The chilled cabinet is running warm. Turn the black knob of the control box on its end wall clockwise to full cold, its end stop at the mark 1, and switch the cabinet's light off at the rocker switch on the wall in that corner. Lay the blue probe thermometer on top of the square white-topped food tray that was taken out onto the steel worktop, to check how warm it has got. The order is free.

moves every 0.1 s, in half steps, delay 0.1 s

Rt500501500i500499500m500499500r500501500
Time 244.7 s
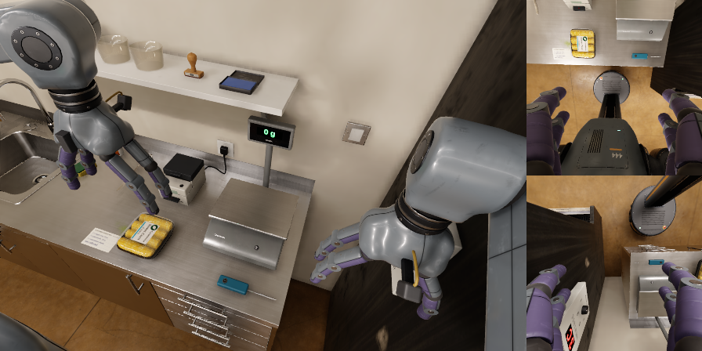C544 R550608301500600500405500530151t522413676i522587676m478587676r478413676e516575206 L434597339500600500595500470151t522588676i522412676m478412676r478588676e329554338

R508496500499498496500t500509500i500491500m500491500r500509500
R525488501496496489500t500512500i500488500m500488500r500512500
R530512496494494481500t500511500i500489500m500489500r500511500
R522554489491492473500t500508499i500490499m500490499r500510499
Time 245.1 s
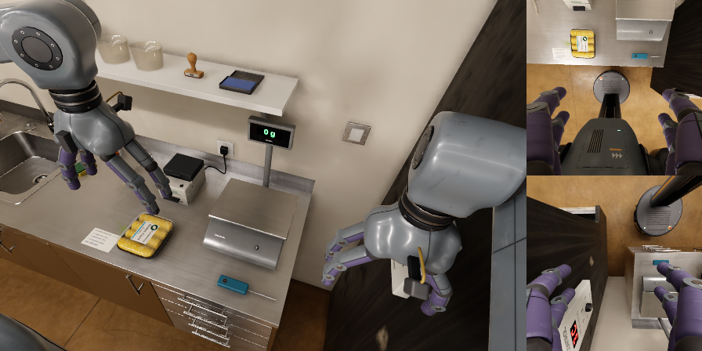C544 R553607301506600498404506528135t522423676i522577676m478577676r478423676e516574207 L434597339500600500595500470151t522588676i522412676m478412676r478588676e329554338

R513582485487490468500t500505500i500489500m500489500r500511500
R507590484487490468500t500505500i500489500m500489500r500511500
R502592489487488468500t500506500i500488500m500488500r500512500
R501592494485488468500t500508500i500489500m500489500r500511500e504514489
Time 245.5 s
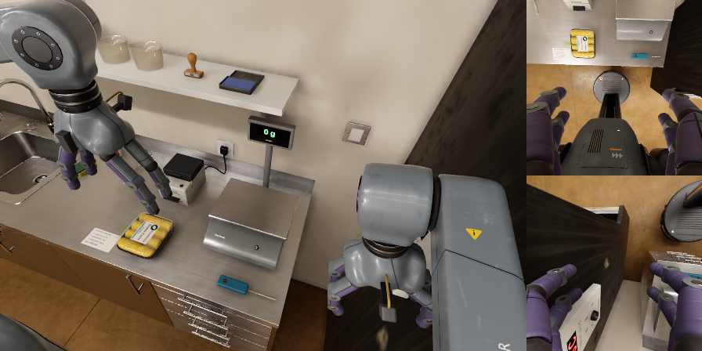C544 R557625297529595491407530520115t522430676i522565676m478565676r478435676e512575202 L434597339500600500595500470151t522588676i522412676m478412676r478588676e329554338

R502594500485490468500t500508500i500489500m500489500r500511500e521520502
R505594507485490468500t500508500i500488500m500488500r500512500e516498519
R507594515484492469500t500509500i500488500m500488500r500512500e513472544
R509590523484492469500t500509500i500488500m500488500r500512500e526470566
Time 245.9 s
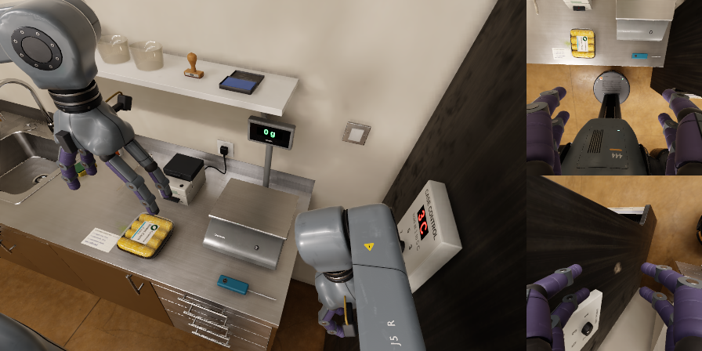C544 R559645297552584483416553508091t522440676i522551676m478551676r478449676e514576203 L434597339500600500595500470151t522588676i522412676m478412676r478588676e329554338

R510580529484492473500t500509500i500488500m500488500r500512500
R513564534487492476500t500509500i500488500m500488500r500512500
R515556536489494478500t500511500i500489500m500489500r500511500
R518544537490494480500t500512500i500495500m500495500r500505500
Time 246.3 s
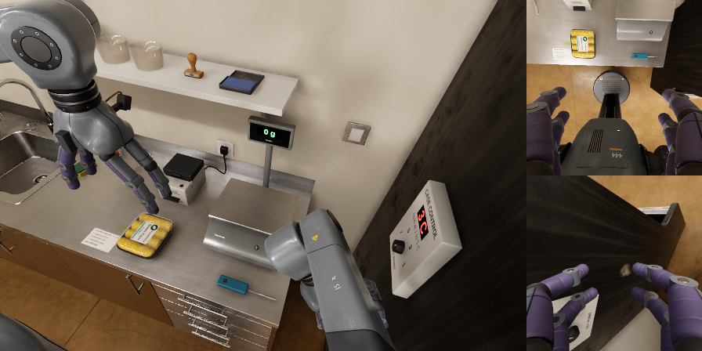C544 R562661304569569478428570496066t522452676i522537676m478537676r478463676e522572219 L434597339500600500595500470151t522588676i522412676m478412676r478588676e329554338

R518530539489496484500t500512500i500496500m500496500r500504500
R518522541491496484500
R517520544491496484500t500509498i500483496m500483496r500517496
R517514545491496484500t500505500i500499500m500499500r500501500
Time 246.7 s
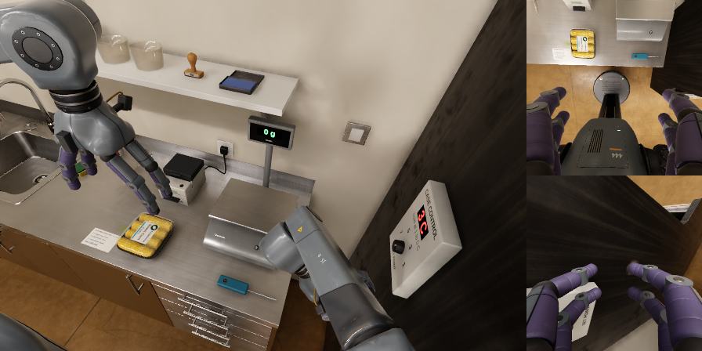C544 R567667312578558474438578488048t522465676i522532676m478532676r478468676e532577237 L434597339500600500595500470151t522588676i522412676m478412676r478588676e329554338

R522508547490496482500t500512497i500485495m500485495r500515495
R522504547488494482500t500500501i500507502m500507502r500493502e496488584
R523502553488494482500e483480597
R527494562487496478500
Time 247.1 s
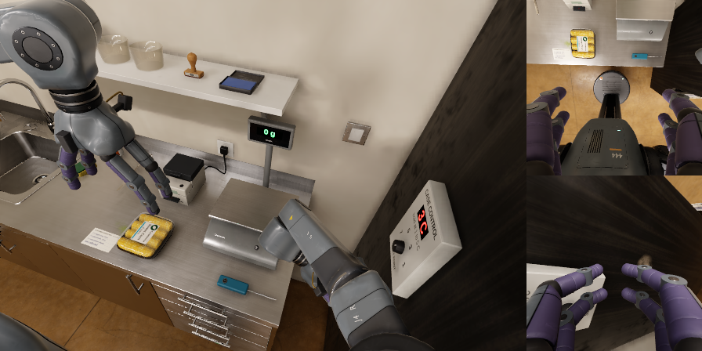C544 R572669323585544472450584479032t522472675i522524674m478524674r478476674e534577255 L434597339500600500595500470151t522588676i522412676m478412676r478588676e329554338

R528490570485496475500
R532484577480496473500i500502500m500502500r500498500e483518599
R536478578480496471500e485530591
R538474576480496471500e487536580
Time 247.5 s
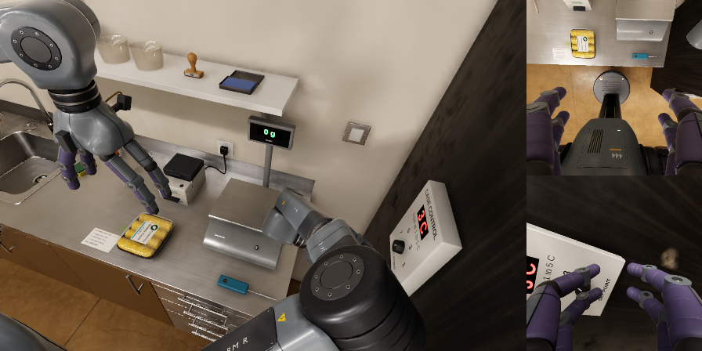C544 R578665339592523469467588467043t522469676i522531676m478531676r478469676e530578278 L434597339500600500595500470151t522588676i522412676m478412676r478588676e329554338

R533472571482496473500e485534570
R525474554485498478500e484526554
R518480537489498484500e491520535
R508488519e498510513
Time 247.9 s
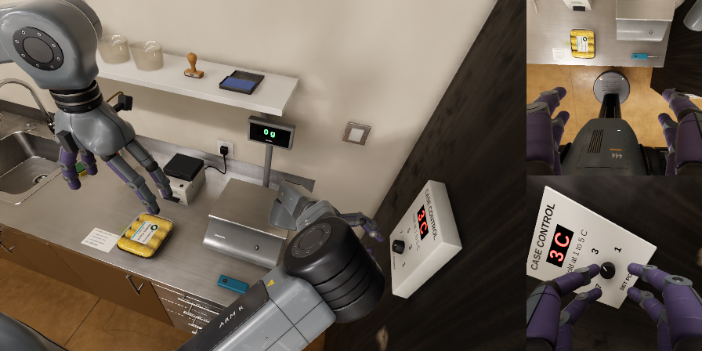C544 R585659353595503468483588455043t522469676i522531676m478531676r478469676e526585294 L434597339500600500595500470151t522588676i522412676m478412676r478588676e329554338

hold
hold
hold
hold
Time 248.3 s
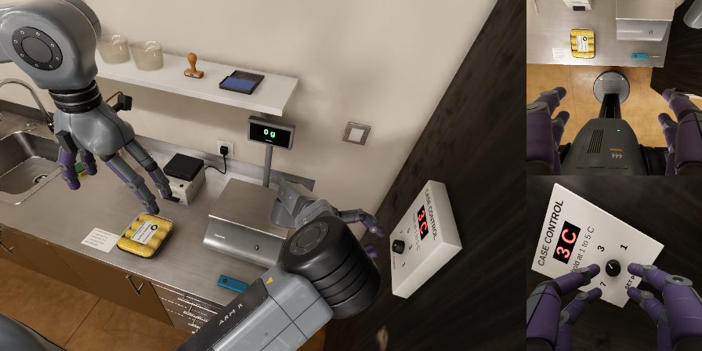C544 R586658354595500469485588454043t522469676i522531676m478531676r478469676e526586296 L434597339500600500595500470151t522588676i522412676m478412676r478588676e329554338

R504498499t500501500i500499500m500499500r500501500
R519496494t500509500i500490500m500490500r500510500
R538494488t500512500i500488500m500488500r500512500
R552494484500500498500t500512500i500487500m500487500r500513500
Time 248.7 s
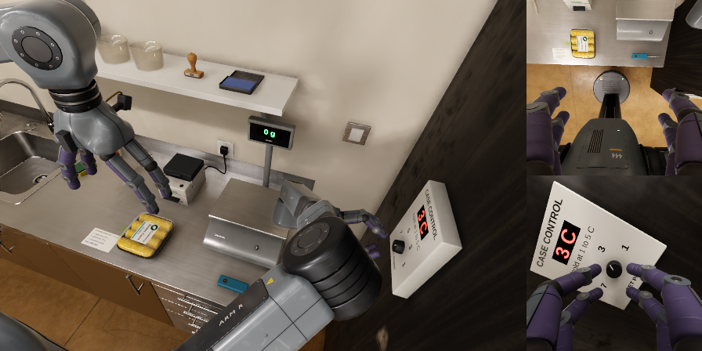C544 R589658353595500469485588454034t522474676i522527676m478527676r478473676e526586295 L434597339500600500595500470151t522588676i522412676m478412676r478588676e329554338

R555498481500502498500t500505499i500493498m500493498r500507498
R542500487t500515494i500478491m500478491r500522491
R527498491t500504499i500494498m500494498r500506498
R509498496t500512496i500483494m500483494r500516494
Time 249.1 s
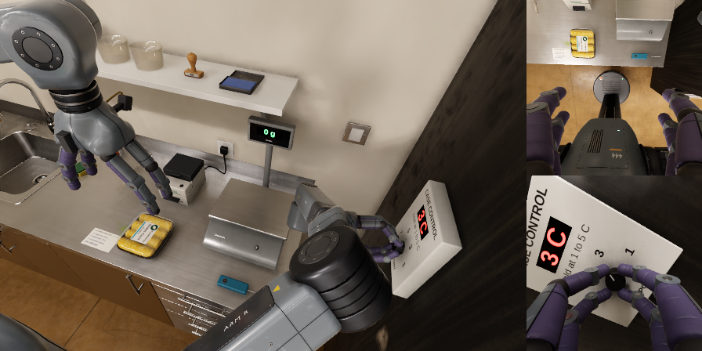C544 R599658350595499468485588454005t522488673i522512673m478511673r478490672e528587292 L434597339500600500595500470151t522588676i522412676m478412676r478588676e329554338

Rt500510496i500482493m500484493r500516493
Rt500507497i500485494m500487494r500512495
R506496499t500502499i500491497m500492497r500506498
Rt499501500m500493498
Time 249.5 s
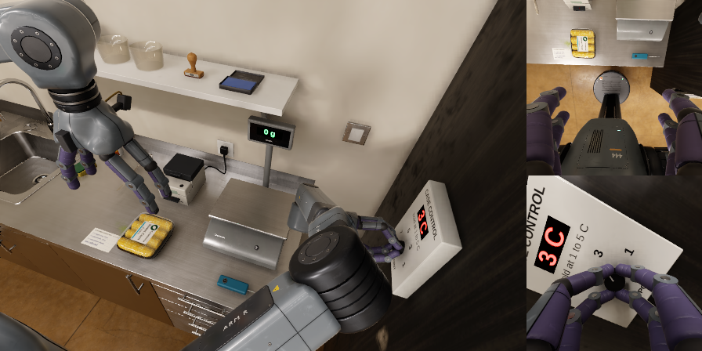C544 R599658350595500468485588454001t523491673i522511673m478510673r478491672e529587292 L434597339500600500595500470151t522588676i522412676m478412676r478588676e329554338

Rt499506497i500484493m500486493r500513494
R506496499504500497500t499507496i500483492m500484492r500514493
R506496499525500491500
R506496499552500484500
R506496499573498475500i500483492
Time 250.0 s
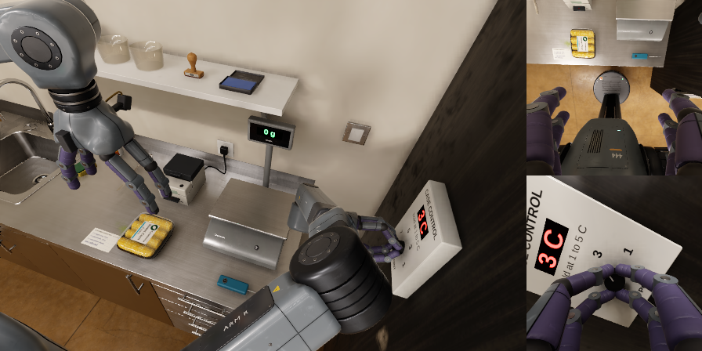C544 R599658350595500468487591461001t522491672i522511673m478510673r478491672e529587292 L434597339500600500595500470151t522588676i522412676m478412676r478588676e329554338

R506496499584500471500e522522477
R506496499584500471500
R506496499576500473500
R506496499559500478500m500485493
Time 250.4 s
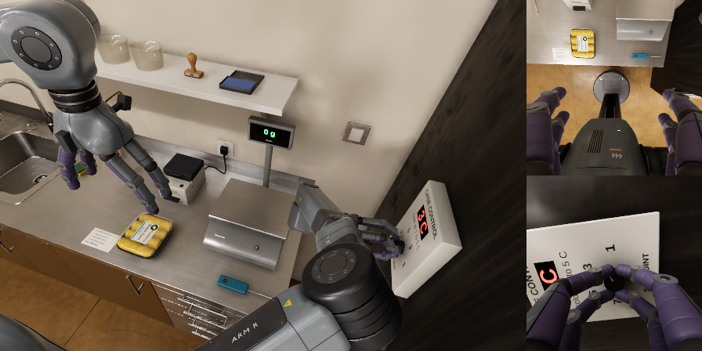C544 R599658350595500469505598517001t522491672i522511673m478509673r478491672e533591287 L434597339500600500595500470151t522588676i522412676m478412676r478588676e329554338

R506496499542500485500
R506496499532500487500e502502498
R506496499528500488500e493494507
R506496499519500492500
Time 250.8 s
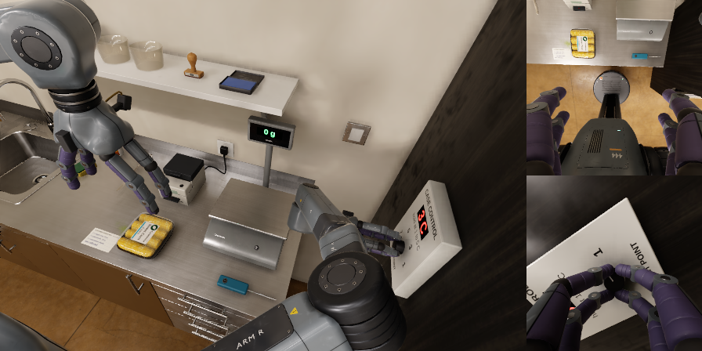C544 R599658350595500469516585550001t522491672i522511673m478509673r478491672e535593286 L434597339500600500595500470151t522588676i522412676m478412676r478588676e329554338

Rt500509496i500482492m500484492r500515493
R500500498496500501500
hold
hold
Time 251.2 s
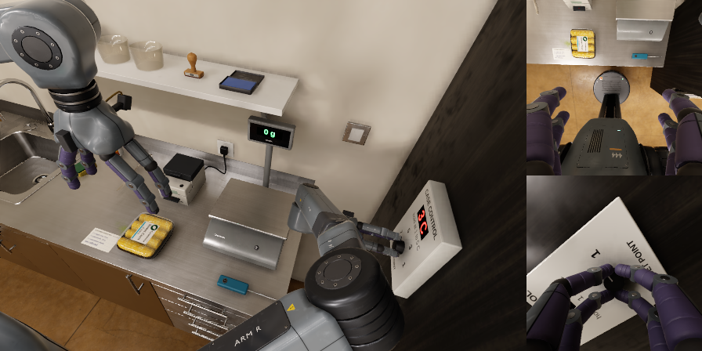C544 R599658350595500469517583553001t523490672i522511673m478508672r478492672e534592287 L434597339500600500595500470151t522588676i522412676m478412676r478588676e329554338

hold
hold
Rt499506498i500486494m500489495r500512495
R498500498t499491501i500503499m500505500r500495500
Rt499475503i500522502m500525503r500476503
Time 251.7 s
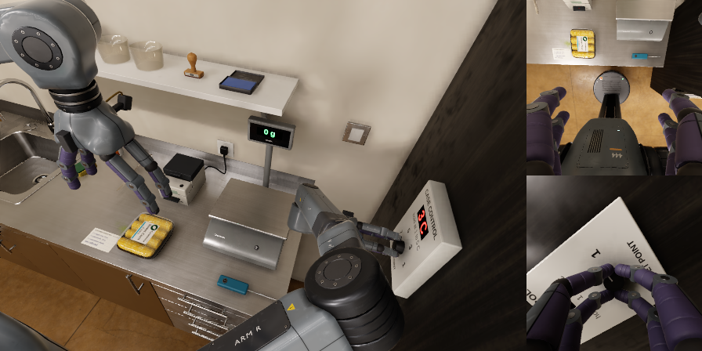C544 R599658350595500469517583553001t523491672i522511673m478508672r478491672e534592287 L434597339500600500595500470151t522588676i522412676m478412676r478588676e329554338

R492500502502500500500t499471504i500529503m500531504r500469504
R475498509502498500500t500476502i500530503m500531503r500470503
R457496519502494500500t500490501i500515501m500515501r500485501
R440494536503486504500i500505500m500505500r500495500
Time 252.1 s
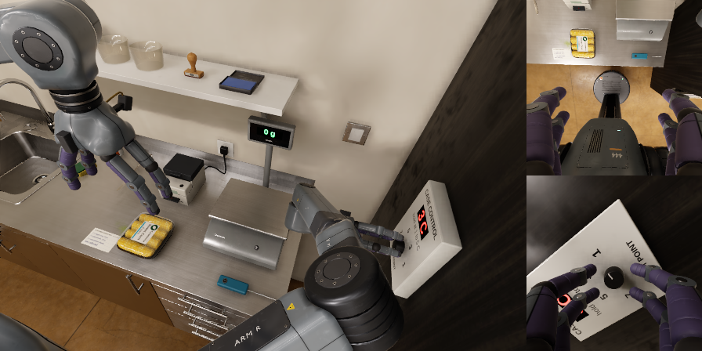C544 R596658351595500470517582554058t522461676i522538676m478538676r478462676e533592287 L434597339500600500595500470151t522588676i522412676m478412676r478588676e329554338

R433488554503476505500
R449480571505468507500i500499500m500499500r500501500e495482495
R473476581508466509500
R500474584506466509500
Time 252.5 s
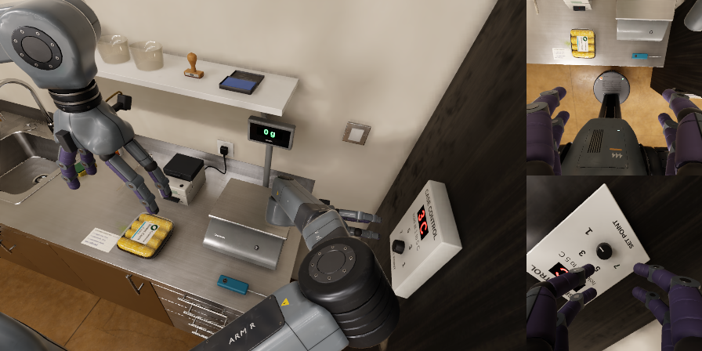C544 R584655365599505489502581559061t522460676i522540676m478540676r478460676e531588288 L433597339500600500595500470151t522588676i522412676m478412676r478588676e329554338

R515474587506464509500
R527472586506464509500
R535470585506464509500
R539470582508464509500
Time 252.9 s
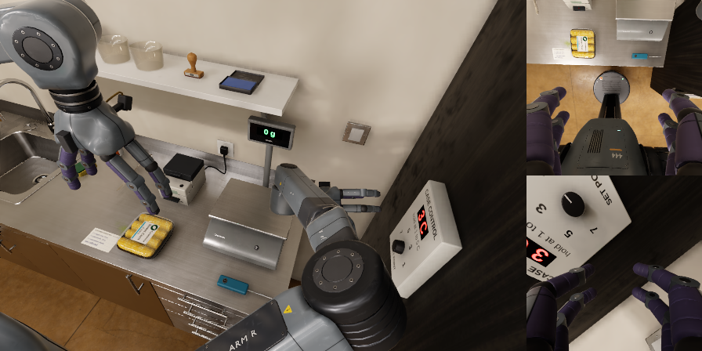C544 R587649385598512514482577561061t522460676i522540676m478540676r478460676e532586285 L434597339500600500595500470151t522588676i522412676m478412676r478588676e329554338

R540470580508464511500
R540468580506462511500
R541468582506462511500
R537468582506464511500
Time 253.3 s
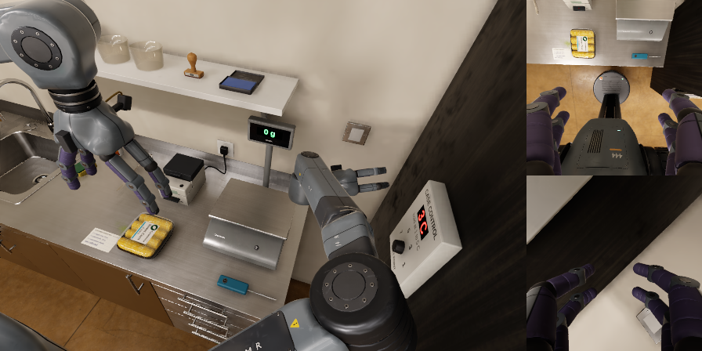C544 R595643403590518540461572557061t522460676i522540676m478540676r478460676e534586281 L434597339500600500595500470151t522588676i522412676m478412676r478588676e329554338

R531468584506464509500
R521468586506464509500
R511468587506464511500
R504470589504466511500
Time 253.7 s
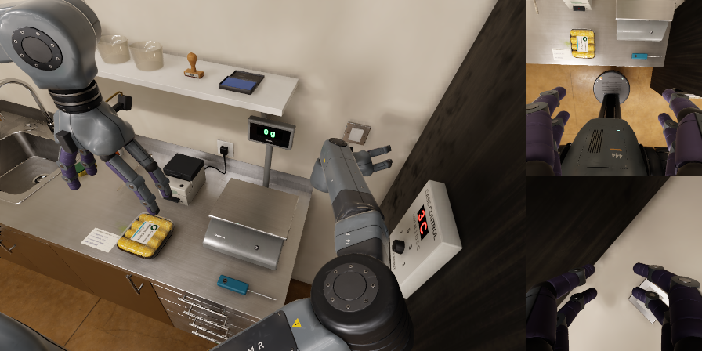C544 R600636423575522562442566547061t522460676i522540676m478540676r478460676e534588282 L434597339500600500595500470151t522588676i522412676m478412676r478588676e329554338

R499474588504470509500
R505484578503482505500
R513492565
R513498544
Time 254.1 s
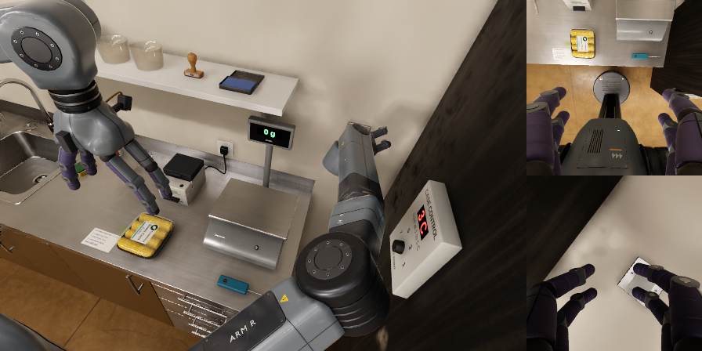C544 R601632441563524574431562538061t522460676i522540676m478540676r478460676e531590292 L434597339500600500595500470151t522588676i522412676m478412676r478588676e329554338

R509498527
R509498516
R507498515
R507498513502500500500
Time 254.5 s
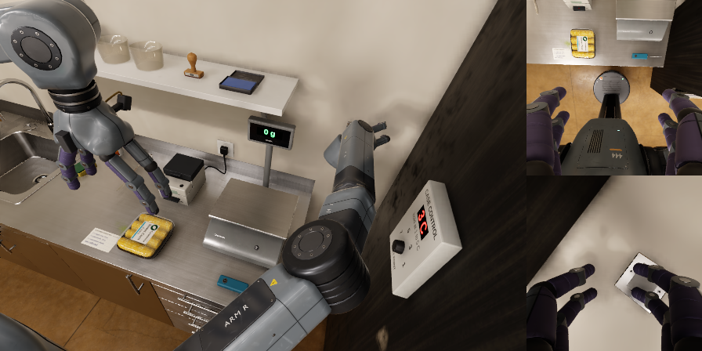C544 R602632447562524574431562538061t522460676i522540676m478539675r478460676e527593300 L434597339500600500595500470151t522588676i522412676m478412676r478588676e329554338

hold
R505508507m500503501
hold
R506504501t500496500i500503500m500511502r500496500 L504504501t500496500i500504500m500504500r500496500
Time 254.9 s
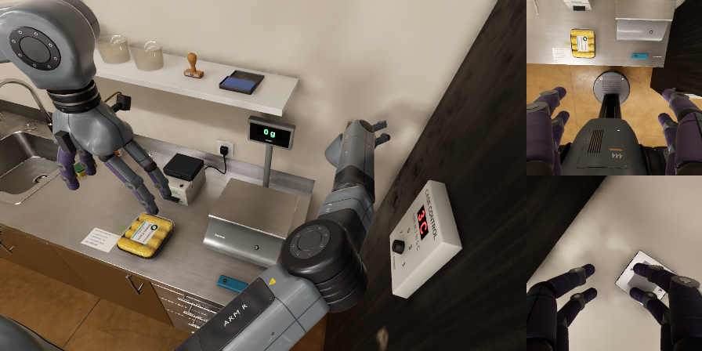C544 R602631448562524575431561538061t522460676i522540676m478535674r478460676e527594301 L433597339500600500595500470151t522588676i522412676m478412676r478588676e329554338

R500506488t500488500i500512500m500522502r500488500 L513522504500508500500t500488500i500512500m500512500r500488500
R494506469t500486500i500514500m500527501r500486500 L522546508500516500500t500488500i500512500m500512500r500488500
R485506444m500526500 L533572512500524500500t500490500i500511500m500511500r500489500
R479502425m500506499 L541588510500532500500t500494500i500511500m500511500r500489500e533520532
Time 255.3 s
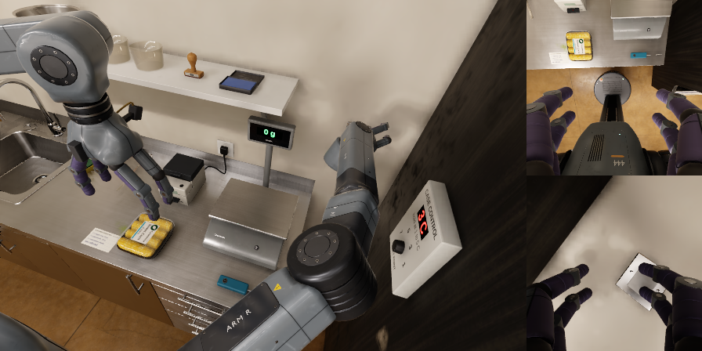C544 R601632443562524575431561538084t522448676i522551676m478557677r478449676e528592297 L437604340500600500593500462132t522576676i522424676m478424676r478576676e331555340

R477500417m500495500 L544594507500536500500t500495500i500511500m500511500r500489500e539522531
R478500421 L547594509500538500500t500495500i500511500m500511500r500489500e542524535
R482500440m500494500 L549594511500538498500t500493500i500511500m500511500r500489500e546528536
R487502464 L550594515502538498500t500492500i500511500m500511500r500489500e548530535
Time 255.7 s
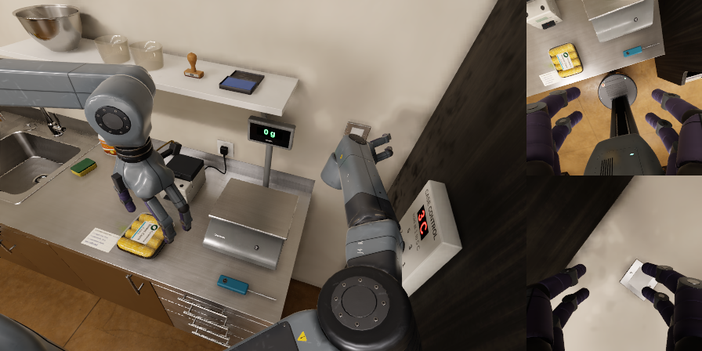C544 R596632426562523575431561538089t522446676i522554676m478556676r478446676e536589278 L447625342499600500579500438113t522569676i522437676m478437676r478563676e340560348

R493504483 L548596517502538498500t500492500i500511500m500511500r500489500e549532533
L548594515500538498500t500492500i500511500m500512500r500488500e551534533
L547594513500538498500t500491500i500505500m500505500r500495500e553538530
L547594513502538498500t500491500i500505500m500505500r500495500
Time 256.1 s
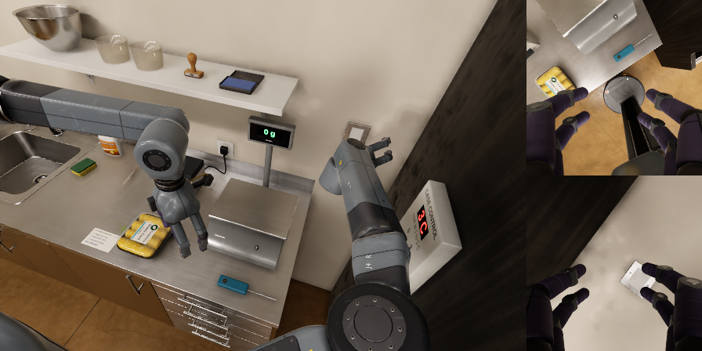C544 R594632423562524575431562538089t522446676i522554676m478554676r478446676e538589272 L458646345499600499557500418090t522559676i522450676m478450676r478550676e351567355

L545596511502538498500t500491500i500503500m500503500r500497500
L545596511502538498500t500502500i500502500m500502500r500498500
L544596514500536500500t500493499i500516498m500515498r500485498e555548518
L542598514500536500500t500497500i500501500m500501500r500499500e552548514
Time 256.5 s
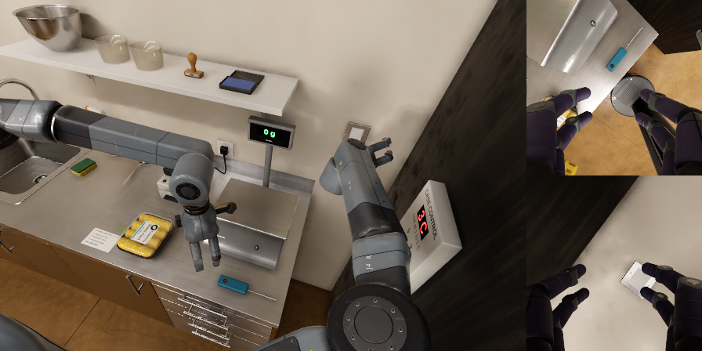C544 R595632423562524574431561538089t522446676i522554676m478554676r478446676e538589272 L468667347499600500531500405080t522552676i522453676m478453676r478547676e364577361

L539598511502538498500e548552515
L537598511502538498500t500498500e546556513
L535600509502538498500e547556509
L533602510500538498500
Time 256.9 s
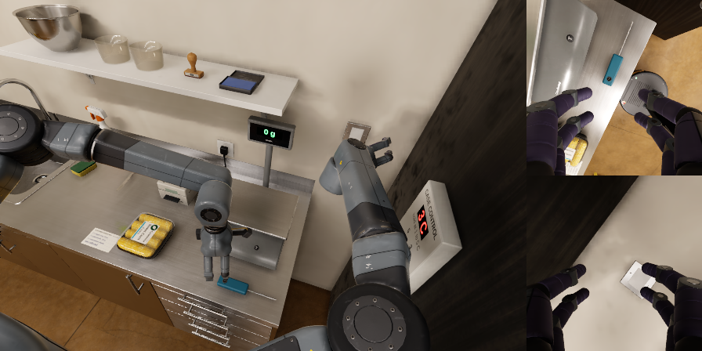C544 R595632423562524574431561538089t522446676i522554676m478554676r478446676e538589272 L477689350499600500503500400073t522547676i522454676m478455676r478545676e375589364

L530600508500536498500
R500500500 L526596509502534498500
L520576506502528498500
L511552504502520498500
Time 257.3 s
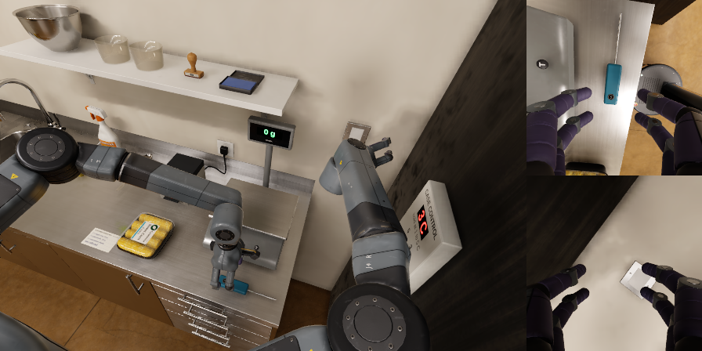C544 R595632423562524574431561538089t522446676i522554676m478554676r478446676e538589272 L483710351499600500476499403073t522546676i522454676m478454676r478546676e385603365

L505524503
L500506502
L500498500500500500500
hold
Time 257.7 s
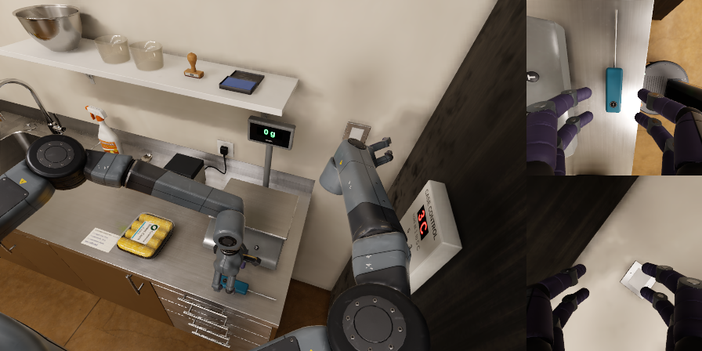C544 R595632423562524575431561538089t522446676i522554676m478554676r478446676e538589272 L484715352500600500470500405073t522546676i522454676m478454676r478546676e387608365

hold
L498522500t500496500i500504500m500504500r500496500
L498546498t500489500i500511500m500511500r500489500e508516498
L498560498500500498500t500491499i500513498m500513498r500487498
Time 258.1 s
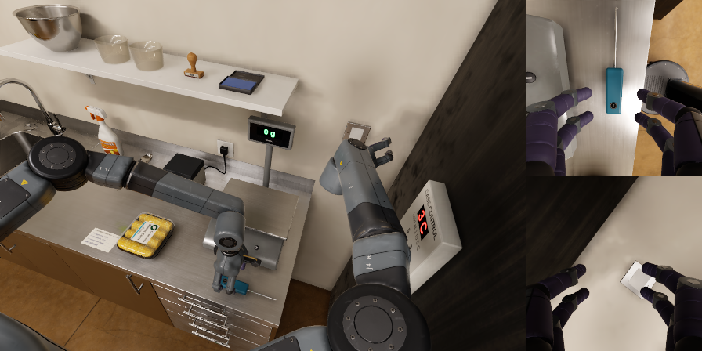C544 R595632423562524574431561538089t522446676i522554676m478554676r478446676e538589272 L484718352499600500470500405069t522544676i522455676m478456676r478544676e388609365

L498562500t500498500i500502500m500502500r500498500
L498550498t500498500i500504500m500504500r500496500
L500530500t500485497i500520495m500520495r500480495
L500512500t500497500i500503500m500502500r500498500
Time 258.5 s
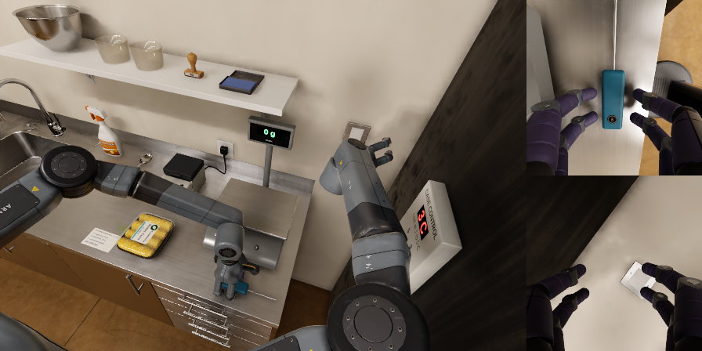C544 R595632423562524574431561538089t522446676i522554676m478554676r478446676e538589272 L484730352500600500470500405054t522537676i522464676m478464676r478536676e390615365

Lt500491498i500512497m500512497r500488497
Lt500507502i500490502m500491502r500509502
Lt500504502i500493502r500507502
Lt500501501i500499501m500499501r500501501
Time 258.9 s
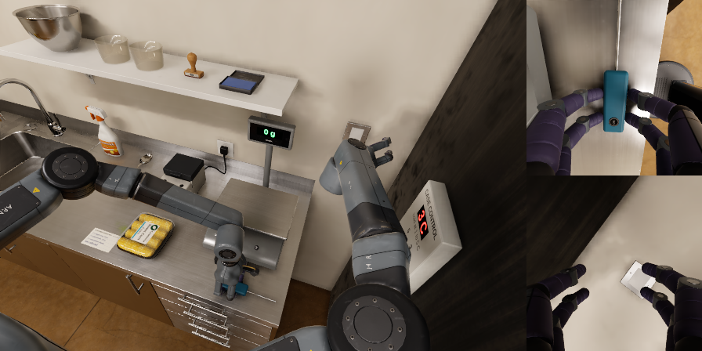C544 R595632423562524575431561538089t522446676i522554676m478554676r478446676e538589272 L484731352500600500470500405041t522531675i522471675m478470675r478530675e390616365

L500500500t500491498i500513498m500513498r500487498
Lt500496500i500503500m500502500r500497500
Lt500496501i500503501m500503501r500496501
Lt500498500i500503500m500504500r500496500
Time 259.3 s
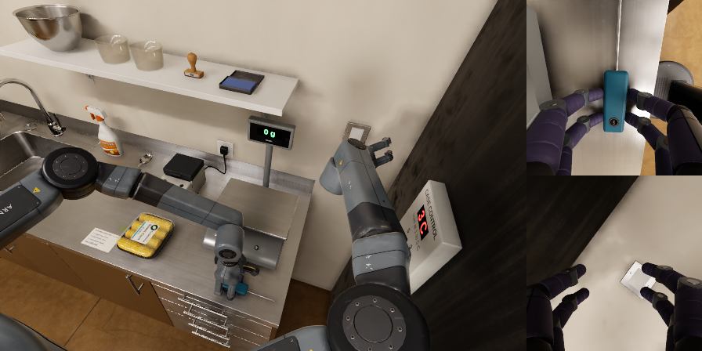C544 R595632423562524575431561538089t522446676i522554676m478554676r478446676e538589272 L484731352500600500470500405037t522529676i522473675m478472675r478528675e390616365

Lt500492497i500513496m500513496r500487496
Lt500487495i500520493m500520493r500480493
Lm500520493
L498496500r500481493
L493478504
